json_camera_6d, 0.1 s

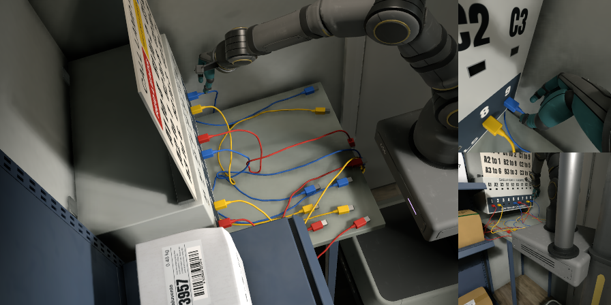R -63 -168 1150, -22 67 71, -32 -74 59, 15, tips 13 20 104, 13 58 105, 5 36 61. Base. Camera 1883, -17 -52 -84
{"arm": {"position": [-0.063, -0.168, 1.150], "rotation": [-0.920, 0.102, -0.378, -0.325, -0.739, 0.591], "gripper": 0.015, "thumb": [0.013, 0.020, 0.104], "index": [0.013, 0.058, 0.105], "middle": [0.005, 0.036, 0.061]}, "base": [0.000, 0.000, 0.000]}

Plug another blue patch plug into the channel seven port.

{"arm": {"position": [-0.029, -0.173, 1.131], "rotation": [-0.892, 0.297, -0.339, -0.449, -0.659, 0.603], "gripper": 0.014, "thumb": [0.013, 0.020, 0.105], "index": [0.013, 0.058, 0.105], "middle": [0.005, 0.036, 0.062]}, "base": [0.000, 0.000, 0.000]}
